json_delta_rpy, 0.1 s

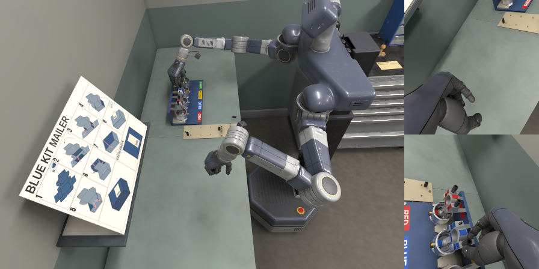R 646 -253 158, 0 0 -100, 63 77 0, 6, tips 15 32 125, 15 60 127, 7 45 72, -10 41 65, -21 40 57. L 419 372 241, -24 11 -96, -88 40 26, 12, tips 15 -27 124, 15 -65 125, 7 -43 74, -10 -40 66, -22 -39 60. Base. Camera 410 880 1074, 8 -64 -77, -100 -2 -9

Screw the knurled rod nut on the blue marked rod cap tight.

{"right": {"grip": 0.09, "thumb": {"thumb_x": -4.4, "thumb_y": 1.6, "thumb_z": 0.0}, "index": {"index_x": 4.5, "index_y": -1.4, "index_z": -0.1}}, "left": {"grip": 0.12}}
